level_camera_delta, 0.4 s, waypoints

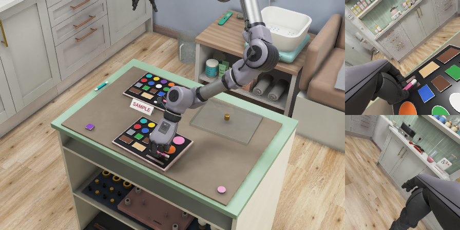R -140 1119 2164, 0 100 0, -97 0 23, 96, tips 15 -12 123, 26 105 124, 5 106 125, -16 106 122, -40 102 103. L -46 1177 1165, 0 100 0, 60 0 80, 6, tips 15 -35 125, 21 -58 125, 5 -55 125, -12 -43 56, -28 -40 51. Base. Camera 1222, 0 65 76, 100 0 0

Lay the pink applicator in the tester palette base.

R500500500 L500502501500514500494t501486496i500506498m500508496r500500500l500501501 B500500500
